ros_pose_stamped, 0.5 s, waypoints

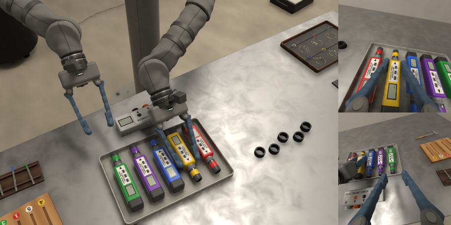R 737 -149 893, 72 27 -64, 35 -94 0, 44. L 827 78 829, 78 29 -56, 35 -94 0, 34. Camera 1248 -18 1566, -62 7 -78, 11 99 0
right_pose: {position: {x: 0.7368, y: -0.1490, z: 0.8933}, orientation: {x: -0.892, y: -0.160, z: -0.416, w: 0.075}}
right_gripper: {position: 0.0444}
left_pose: {position: {x: 0.8265, y: 0.0778, z: 0.8294}, orientation: {x: -0.869, y: -0.157, z: -0.461, w: 0.083}}
left_gripper: {position: 0.0335}

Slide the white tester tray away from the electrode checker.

right_pose: {position: {x: 0.7366, y: -0.1490, z: 0.8932}, orientation: {x: -0.892, y: -0.160, z: -0.415, w: 0.075}}
left_pose: {position: {x: 0.8265, y: 0.0785, z: 0.8295}, orientation: {x: -0.870, y: -0.157, z: -0.461, w: 0.083}}
left_gripper: {position: 0.0485}
